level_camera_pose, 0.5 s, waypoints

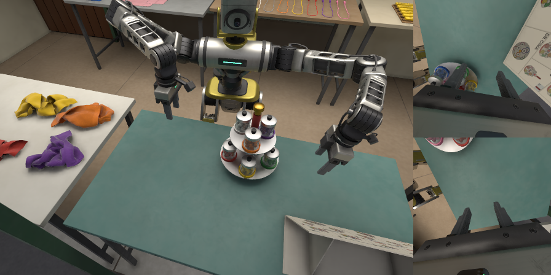R -128 551 599, 0 100 0, -29 0 -96, 52. L 365 630 429, -17 99 4, -21 1 -98, 68. Base. Camera 832, -1 76 65, 100 2 0
R468638400500600500471500404052 L591657357483599504479501402068 B500500500

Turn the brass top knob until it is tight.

hold
